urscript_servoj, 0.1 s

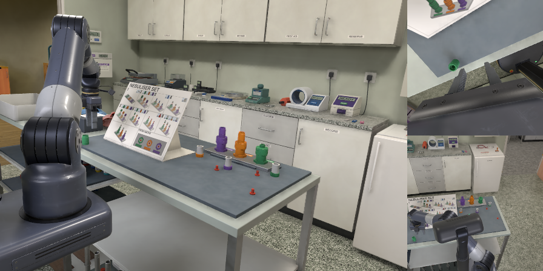R joints -51 49 57 0 74 61, 420 443 116, 0 0 -100, -17 -99 1, 45. Torso joints 499. Base. Camera -262 -725 421, 75 62 -25, 65 -76 6
servoj([-0.8868, 0.8607, 0.9981, -0.0005, 1.2864, 1.0579])
rq_move(151)
set_torso([0.499])
set_base([0.000, 0.000, 0.0000])

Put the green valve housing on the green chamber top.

servoj([-0.9311, 0.9950, 0.7936, -0.0015, 1.3502, 1.0853])
